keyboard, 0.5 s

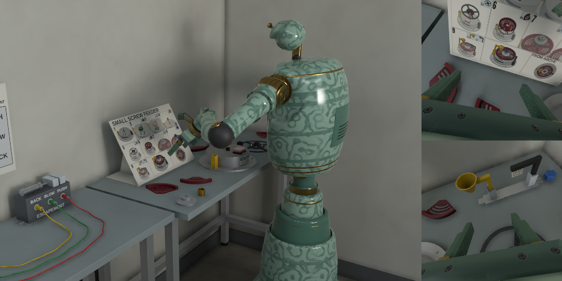R 164 665 2487, -54 70 47, 65 0 76, 70. L -141 639 1979, -59 74 32, 47 -1 88, 110. Base. Camera 784, 0 29 96, 100 0 0

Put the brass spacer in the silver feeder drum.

B -26 0 0.0
